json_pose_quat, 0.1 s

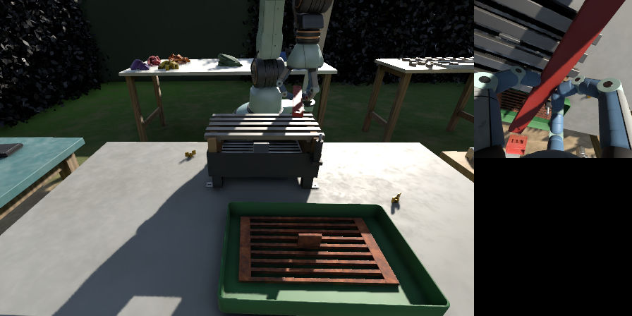R 324 19 242, -1 -1 -100, 29 96 -1, 19, tips 0 -26 133, 7 11 129, -6 11 128. Base. Camera 996 -228 451, -86 8 -50, 10 99 -2
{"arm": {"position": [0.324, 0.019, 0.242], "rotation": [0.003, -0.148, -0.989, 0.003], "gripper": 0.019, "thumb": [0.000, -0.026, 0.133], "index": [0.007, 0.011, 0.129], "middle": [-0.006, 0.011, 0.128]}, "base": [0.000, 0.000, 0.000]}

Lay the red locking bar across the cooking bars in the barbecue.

{"arm": {"position": [0.336, 0.051, 0.231], "rotation": [-0.001, -0.091, -0.996, -0.002], "gripper": 0.004, "thumb": [0.000, -0.006, 0.120], "index": [-0.002, -0.002, 0.117], "middle": [0.001, -0.002, 0.117]}}
